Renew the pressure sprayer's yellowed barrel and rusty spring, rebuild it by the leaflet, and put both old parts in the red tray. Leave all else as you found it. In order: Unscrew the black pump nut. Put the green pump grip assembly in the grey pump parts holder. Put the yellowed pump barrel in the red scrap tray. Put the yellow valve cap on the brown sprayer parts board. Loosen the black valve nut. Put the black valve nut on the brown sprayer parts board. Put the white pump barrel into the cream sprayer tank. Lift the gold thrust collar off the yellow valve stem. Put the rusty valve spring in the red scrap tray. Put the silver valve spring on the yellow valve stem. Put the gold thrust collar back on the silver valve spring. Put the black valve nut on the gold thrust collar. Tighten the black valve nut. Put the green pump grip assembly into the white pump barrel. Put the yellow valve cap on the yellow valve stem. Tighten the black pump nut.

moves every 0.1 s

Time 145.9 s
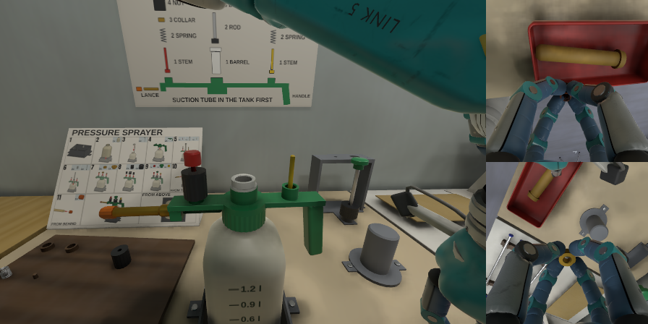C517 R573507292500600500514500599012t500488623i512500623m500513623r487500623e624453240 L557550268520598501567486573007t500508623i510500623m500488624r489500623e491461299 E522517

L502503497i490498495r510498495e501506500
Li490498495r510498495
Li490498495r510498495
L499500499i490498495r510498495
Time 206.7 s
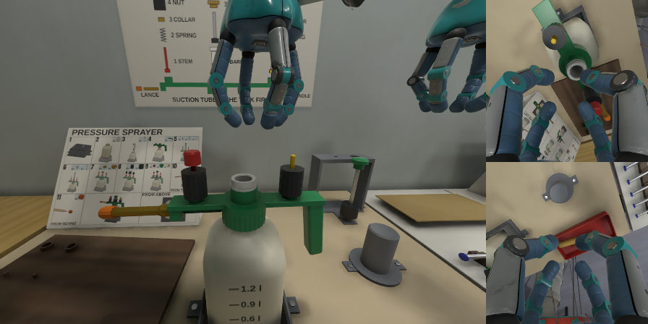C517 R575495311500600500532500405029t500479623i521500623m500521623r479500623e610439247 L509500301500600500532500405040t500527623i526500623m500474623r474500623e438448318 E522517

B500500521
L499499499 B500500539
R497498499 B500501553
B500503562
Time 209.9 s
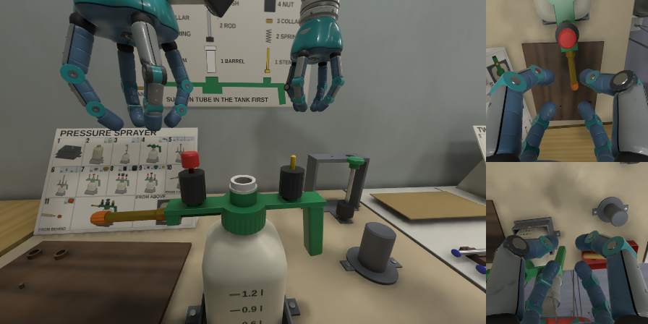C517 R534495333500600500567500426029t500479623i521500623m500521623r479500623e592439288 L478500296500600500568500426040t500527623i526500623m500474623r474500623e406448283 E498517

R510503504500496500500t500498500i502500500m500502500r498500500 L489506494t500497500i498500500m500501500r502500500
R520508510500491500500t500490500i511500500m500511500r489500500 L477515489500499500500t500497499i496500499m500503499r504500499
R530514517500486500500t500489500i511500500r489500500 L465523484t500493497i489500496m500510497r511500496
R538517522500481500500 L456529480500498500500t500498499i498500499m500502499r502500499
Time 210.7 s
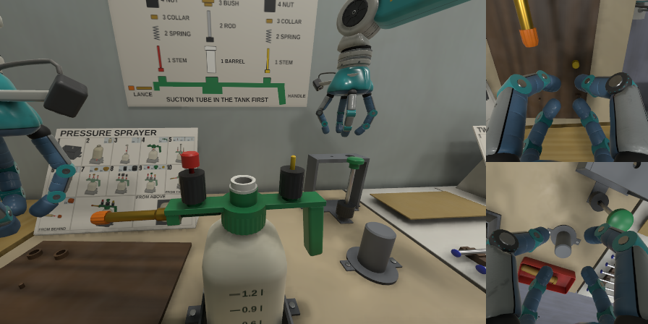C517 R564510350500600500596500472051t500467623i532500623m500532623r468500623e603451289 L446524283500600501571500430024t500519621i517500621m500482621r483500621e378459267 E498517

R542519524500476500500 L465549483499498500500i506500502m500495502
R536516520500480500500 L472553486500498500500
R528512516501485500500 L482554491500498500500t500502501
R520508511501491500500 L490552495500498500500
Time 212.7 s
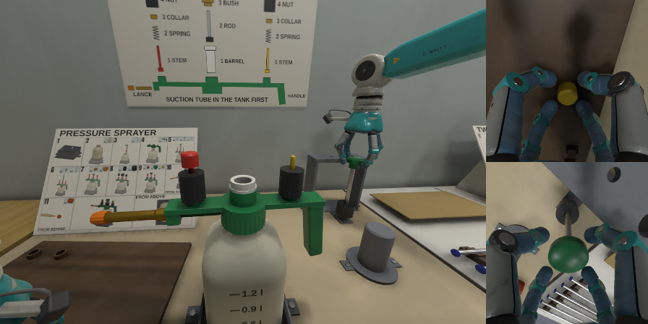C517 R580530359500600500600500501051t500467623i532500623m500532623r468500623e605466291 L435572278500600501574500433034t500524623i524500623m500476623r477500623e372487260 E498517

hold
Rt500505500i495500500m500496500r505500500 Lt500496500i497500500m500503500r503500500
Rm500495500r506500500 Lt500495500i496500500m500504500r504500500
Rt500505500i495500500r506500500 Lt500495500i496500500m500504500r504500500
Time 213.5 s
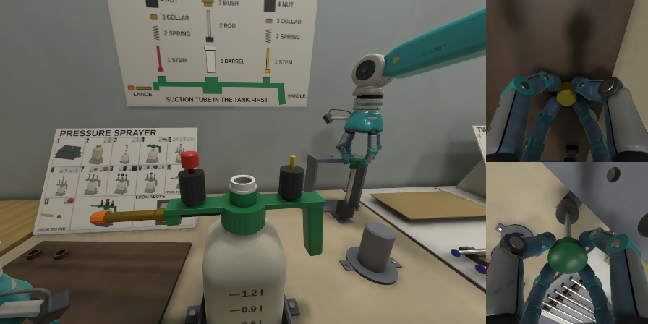C517 R580530359500600500600500501037t500475624i526500624m500526624r476500624e605466291 L435572278500600501574500433018t500514623i517500623m500483623r484500623e372487260 E498517

Rt500508496i488500495m500490496r511500495 Lt500495500i495500500m500505500r505500500
Rt500514493i479500490m500481491r520500490 Lt500500499i495500500m500500499r500500499
Rt500517492i475500487m500477488r524500487 Lt500495497i495500497m500507497r506500497
Ri476500488m500478489r523500488 Lt500489494i487500492m500515492r514500492
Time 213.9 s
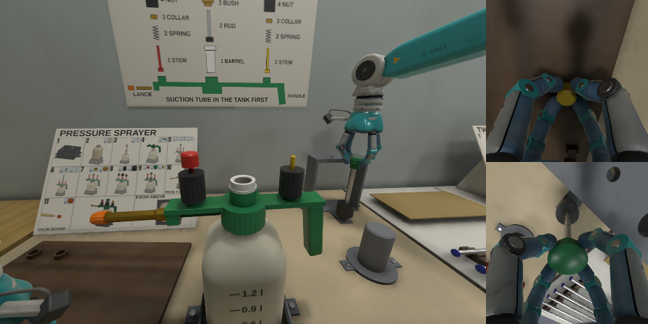C517 R580530359500600500600500501034t500477623i524500623m500524622r477500623e605466291 L435572278500600501574500433016t500513623i514500623m500484623r485500623e372487260 E498517

Lt500485492i482500488m500521488r521500488
L500498499t500488494i486500492m500517491r516500491
R500495500 L500491499t500489494i487500493r516500492
R500493500 L500481500
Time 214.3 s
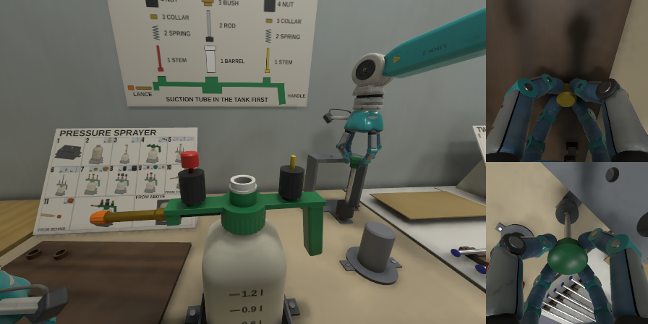C517 R580529359500600500600500501034t500477623i524500623m500524622r477500623e605465291 L435570278500600501574500433014t500512623i513500622m500485623r486500622e372486260 E498517

R499491499 L500468500500499500500
R500492499 L500456500500498500500
R500493499 L500445500500497501500
R500495499 L502437500499496500500t500488494i486500493m499518491r517500491
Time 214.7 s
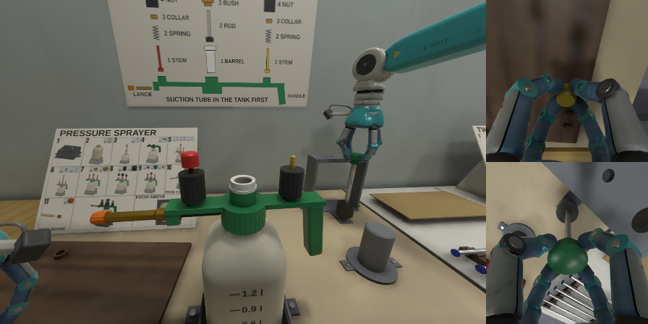C517 R580527359500600500600500501034t500477623i524500623m500524622r477500623e605464291 L435554279500600501576501435014t500512623i513500622m500485623r486500623e370475258 E498517

R500495499 L505434502499495500500t500487492i484500491m499520489r519500489e499460495
R500495499 L507434504500495500500t500485491i481500489m499522487r521500487e503463497
R500495499 L511434506500495500500i480500488m499523486r522500487e506466500
R500496499 L513436507500495500500m499523486e510468503
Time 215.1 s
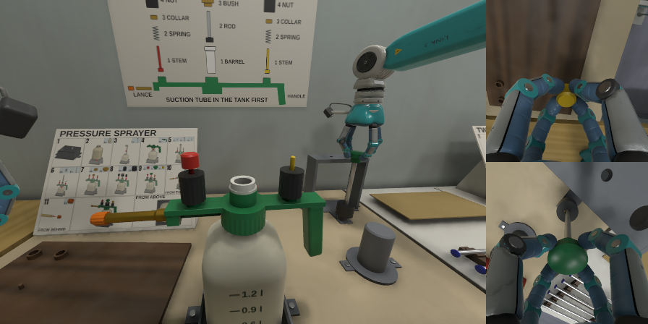C517 R580526359500600500600500501034t500477623i524500623m500524622r477500623e605464291 L439522281500600501581500441014t500512623i513500622m500485623r486500622e370460257 E498517

R500496499 L513437507500495500500m499523486
R500494499 L513439507499496500500
R500489499 L511448506499497500500
R500483499 L509460504500498500500
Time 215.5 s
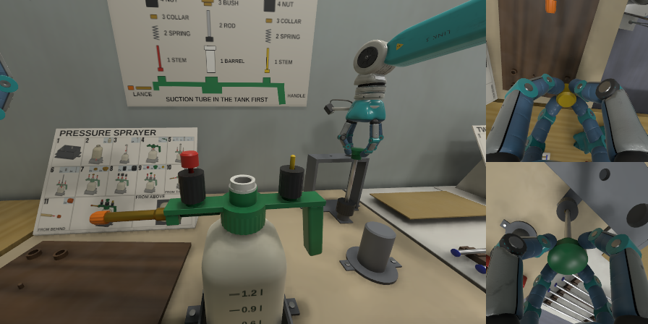C517 R580523359500600500600500501034t500477623i524500623m500524622r477500623e605462291 L444499283500600500584500446014t500512623i513500622m500485623r486500622e375448258 E498517

R500478499500497500500 L505478502
R497476497500493500500 L501492500
R488472490500487500500e501482496
R478468482500481500500
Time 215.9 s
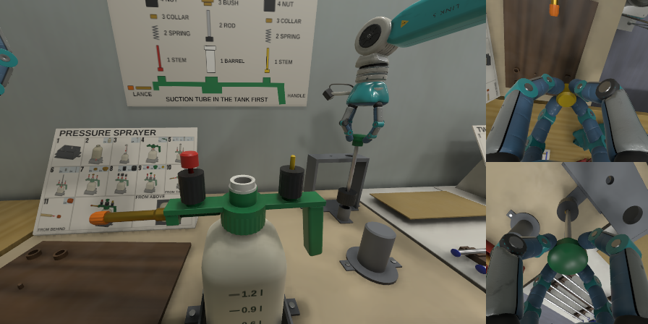C517 R576513356500600500599500515034t500477623i524500623m500524622r477500623e605457290 L444495284500600500584500446014t500512623i513500622m500485623r486500622e376446259 E498517

R469464474500475500500
R463463469500470500500
R460463467500465500500
R459463466500462500500
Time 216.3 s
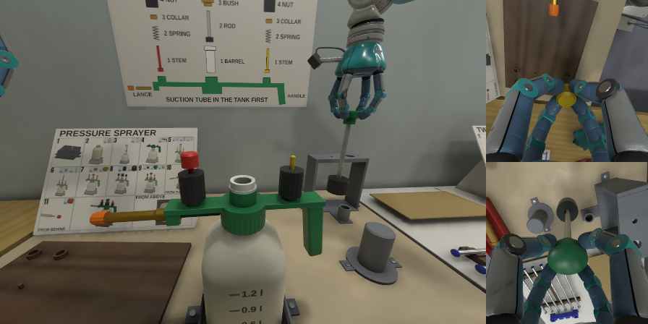C517 R560498343500600500581500559034t500477623i524500623m500524622r477500623e606448287 L444495284500600500584500446014t500512623i513500622m500485623r486500622e376446259 E498517

R459463466499461500500
R460463467499460500500 Lm499523486
R459463467499458501500 Lm499523486
R459463467500459501500e482482499 Lm499523486
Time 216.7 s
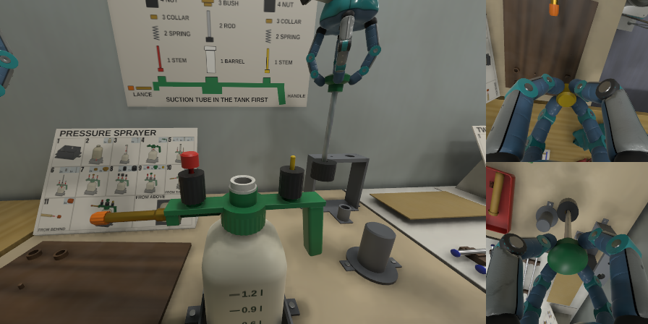C517 R543482329500600500533500595034t500477623i524500623m500524622r477500623e601441286 L444495284500600500584500446014t500512623i513500622m500485623r486500622e376446259 E498517

R460463467500459500500e478481499 Lm499523486
R460463466500459500500e475483500 Lm499523486
R459464467499461500500 Lm499523486
R459465468500463500500 Lm499523486r522499487
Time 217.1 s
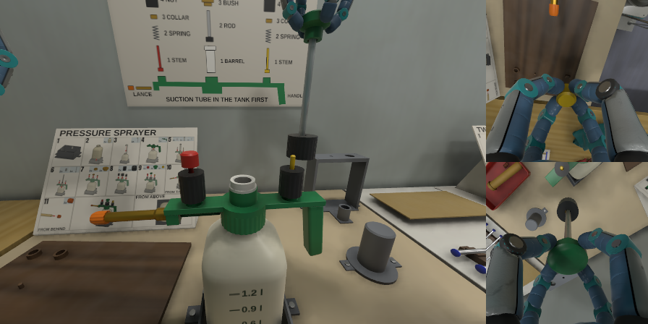C517 R526467315500600500474500597034t500477623i524500623m500524622r477500623e591434286 L444495284500600500584500446014t500512623i513500622m500485623r486500622e376446259 E498517

R460470468500465500500 Lm498523486r522499487
R462479468500467500500e471482494 Lm498523486r521499487
R465494470499470500500e475487495 Lm498523486r521499487
R469508474499474501500e480498501 Lm498523486r522499487
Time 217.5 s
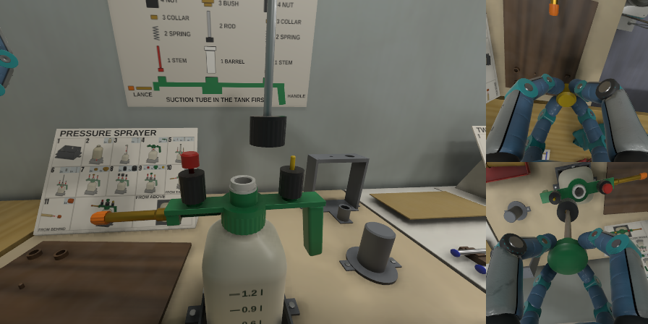C517 R511461304501600500436500577034t500477623i524500623m500524622r477500623e578428285 L444495284500600500584500446014t500512623i513500622m500485623r486500622e376446259 E498517

R476516480500481501500 Lm498523486r522499487
R483515486500488500500 Lm498523486r522499487
R491508491m501479490 Li481499489m498523486r521499487
Li481499489m498523486r521499487
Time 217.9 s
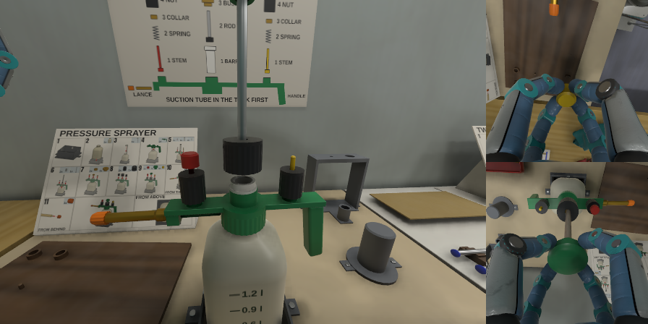C517 R503467297501600500422501563034t500477623i524500623m500524622r477500623e573430286 L444496284500600500584500446014t500512623i513500622m500485623r486500622e376446259 E498517

R500499499500500501500 Li481499488m498523486r521499487
Li481499488m498523486r522499487
Rm501479490 Li481499489m498523486r522499487
Rm501479490 Li481499489m498523486r522499487
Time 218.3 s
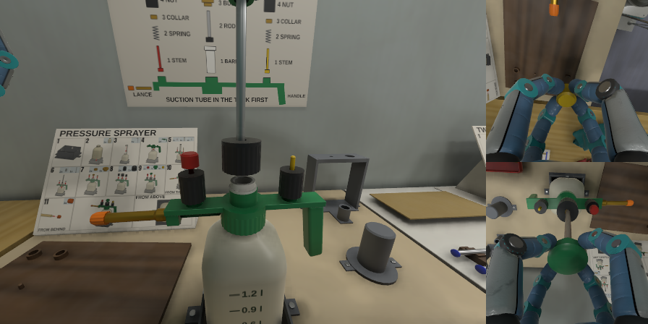C517 R503468298500600500422500563034t500477623i524500623m500524622r477500623e574430286 L444496284500600500584500446014t500512623i513500622m500485623r486500622e376446259 E498517

Rm501479490 Li481499489m498523486r522499487
R501498499m501479490 Li481499489m498523486r522499487
R501499499m501479490 Li481499489m498523486r522499487
R501501499m501479490 Li481499489m498523486r522499487
R501502500i477500489m501479490 Li481499489m498523486r522499487
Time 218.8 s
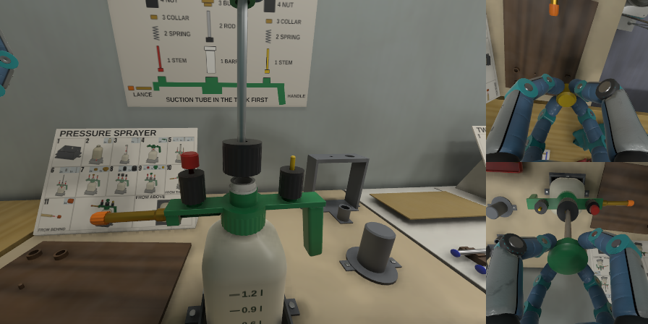C517 R504468298500600500422500563034t500477623i524500623m500524622r477500623e574430286 L444496284500600500584500446014t500512623i513500622m500485623r486500622e376446259 E498517

R501502500m501479490 Li481499489m498523486r522499487
R501503500m501479490 Li481499489m498523486r522499487
R500504499m502479490 Li481499489m498523486r522499487
R500504499m502479490 Lt499485491i481499489m498523486r522499487
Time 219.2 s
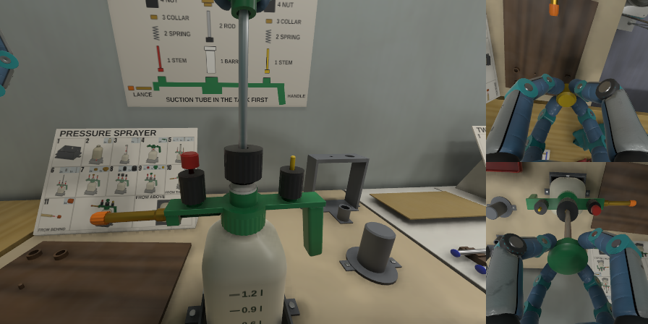C517 R504470298500600500422500563034t500477623i524500623m500524622r477500623e574431287 L444496284500600500584500446014t500512623i513500622m500485623r486500622e376446259 E498517

R500504499m502479490 Lt499485491i481499489m498523486r522499487
R500504499m502479490 Lt499485491i481499489m498523486r522499487
R500504499m502479490 Lt499485491i481499489m498523486r522499487
R500504499m502479490 Lt499485491i481499489m498523486r522499487
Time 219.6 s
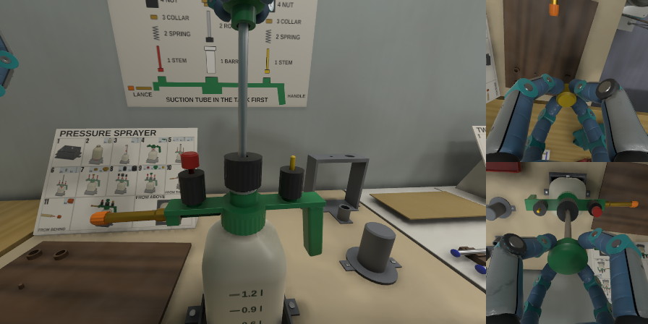C517 R504473298500600500422500563034t500477623i524500623m500524622r477500623e575432288 L444496284500600500584500446014t500512623i513500622m500485623r486500622e376446259 E498517

R500503499m502479490 Lt499485491i481499489m498523486r522499487
R500503499m502479490 Lt499485491i481499489m497523486r522499487
R500504498m502479490 Lt499485491i481499489m497523486r522499487
R500504498m502479490 Lt499485491i481499489m497523486r522499487
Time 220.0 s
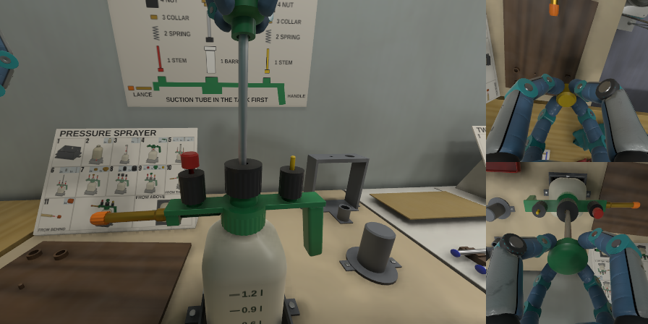C517 R504475298500600500422500563034t500477623i524500623m500524622r477500623e575433288 L444496284500600500584500446014t500512623i513500622m500485623r486500622e376446259 E498517

R500504499m502479490 Lt499485491i481499489m497523486r522499487
R500504499m502479490 Lt499485491i481499489m497523486r522499487
R500504499m502479490r523499489 Lt499485491i481498489m497523486r522499487
Rm502479490r523499489 Lt499485491i481498489m497523486r522498487
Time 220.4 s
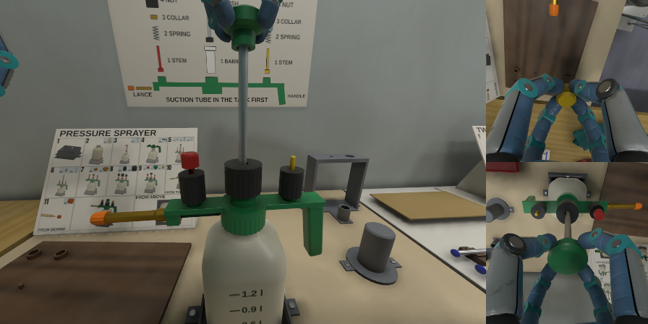C517 R504477298500600500422500563034t500477623i524500623m500524622r477500623e575434289 L444496284500600500584500446014t500512623i513500622m500485623r486500622e376446259 E498517

Rm502479490r523499489 Lt499485491i481498489m497523486r522498487
Rm502479490r523499489 Lt499485491i481498489m497523486r522498487
Rm502479490r523499489 Lt499485491i481498489m497523486r522498487
R500500499i477499489m502479490r523499489 Lt499485491i481498489m497523486r522498487
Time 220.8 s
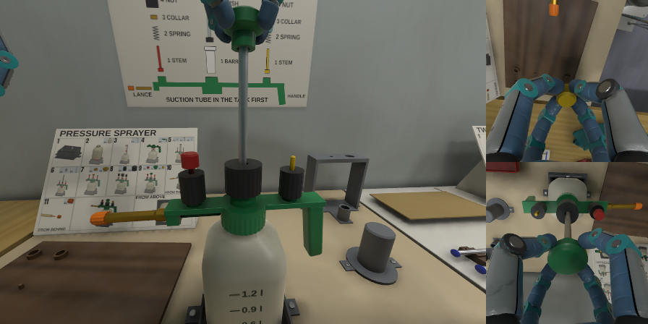C517 R504477298500600500422500563034t500477623i524500623m500524622r477500623e575435289 L444496284500600500584500446014t500512623i513500622m500485623r486500622e376446259 E498517

R500507498i477499489m502479490r523499489 Lt499485491i481498489m497523486r522498487
R500517498i477499489m502479490r523499489 Lt499485492i481498490m497523486r522498487
R500526498i477499489m502479490r523499489 Lt499485492i481498490m497523486r522498487
R500531498i477499489m502479490r523499489e502511505 Lt499485491i481498489m497523486r522498487
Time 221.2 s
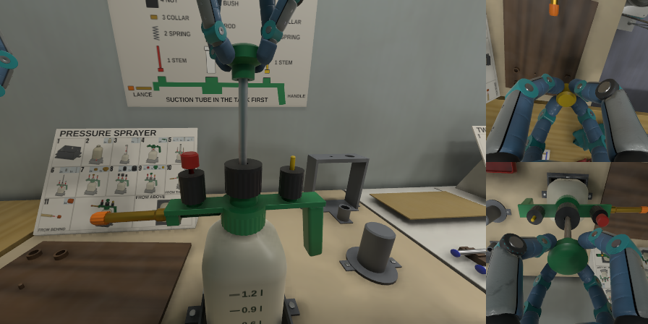C517 R504486298500600500422500563034t500477623i524500623m500524622r477500623e576438291 L444496284500600500584500446014t500512623i513500622m500485623r486500622e376446259 E498517

R500533497i477499489m502479490r523499489 Lt499485491i481498489m497523486r522498487
R500532497i477499489m502479490r523499489 Lt499485491i481498489m497523486r522498487
R500530497i477499489m502479490r523499489 Lt499485491i481498489m497523486r522498487
R500525497i477499489m502479490r523499489 Lt499485491i481498489m497523486r522498487
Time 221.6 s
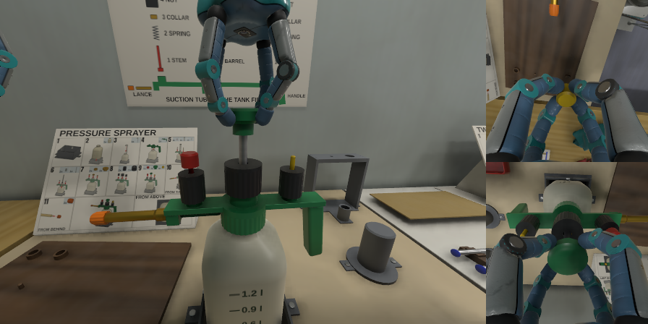C517 R504500297500600500422500563034t500477623i524500623m500524622r477500623e576443293 L444495284500600500584500446014t500512623i513500622m500485623r486500622e376446259 E498517

R500518497i477499489m502479490r523499489 Lt499485491i481498489m497523486r522498487
R500512497i477499489m502479490r523499489 Lt499485491i481498489m497523486r522498487
R500509497i477499489m502479490r523499489 Lt499485491i481498489m497523486r522498487
R500507497i477499489m502479490r523499489 Lt499485491i481498489m497524486r522498487
